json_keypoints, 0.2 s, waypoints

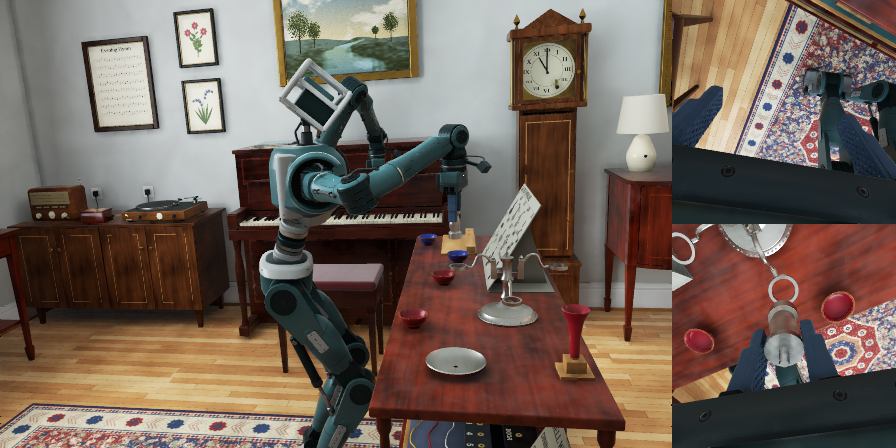R 406 -424 279, 0 1 -100, -46 -89 -1, 31. L 299 379 244, 0 -1 -100, -6 -100 1, 110. Base. Camera 46 -1880 592, 3 98 -21, 100 -5 -6
{"right": {"points": [406.7, -424.8, 399.4, 418.2, -401.1, 279.5, 394.4, -446.5, 279.2]}, "left": {"points": [299.2, 380.5, 364.0, 295.0, 314.4, 244.7, 302.6, 444.2, 243.4]}, "base": [0.0, 0.0, 0.000]}

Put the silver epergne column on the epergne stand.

{"right": {"points": [465.0, -441.1, 400.4, 468.5, -430.2, 280.4, 460.6, -450.1, 280.3]}, "left": {"points": [299.3, 380.6, 363.9, 295.1, 314.5, 244.6, 302.6, 444.2, 243.3]}, "base": [0.0, 0.1, 0.000]}
